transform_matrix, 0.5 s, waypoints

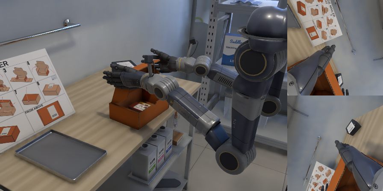R 569 -53 993, 68 72 13, 72 -63 -30, 28, tips 55 104 74, 26 141 100, 4 153 102, -18 145 97, -35 122 86. L 576 58 994, 59 -79 13, -79 -54 31, 30, tips 56 -104 74, 27 -143 96, 4 -153 102, -18 -144 98, -36 -123 86. Base. Camera -29 936 1372, 47 -77 -43, -85 -53 2
right matrix: 0.135 0.716 0.684 0.569 -0.303 -0.628 0.717 -0.053 0.943 -0.304 0.132 0.993; gripper: 0.028; thumb: 0.055 0.104 0.074; index: 0.026 0.141 0.100; middle: 0.004 0.153 0.102; ring: -0.018 0.145 0.097; little: -0.035 0.122 0.086
left matrix: 0.171 -0.786 0.595 0.576 0.286 -0.538 -0.793 0.058 0.943 0.306 0.133 0.994; gripper: 0.030; thumb: 0.056 -0.104 0.074; index: 0.027 -0.143 0.096; middle: 0.004 -0.153 0.102; ring: -0.018 -0.144 0.098; little: -0.036 -0.123 0.086
base: 0.000 0.000 0.000

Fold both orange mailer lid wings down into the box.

right matrix: 0.191 0.735 0.650 0.560 -0.319 -0.580 0.750 -0.047 0.928 -0.351 0.123 0.985; thumb: 0.056 0.103 0.075; index: 0.027 0.143 0.097; ring: -0.018 0.145 0.098; little: -0.047 0.117 0.090
left matrix: 0.229 -0.799 0.556 0.567 0.298 -0.486 -0.822 0.053 0.927 0.353 0.127 0.986; thumb: 0.056 -0.104 0.075; index: 0.027 -0.144 0.096; ring: -0.017 -0.144 0.098; little: -0.047 -0.116 0.091
base: -0.001 0.000 0.000
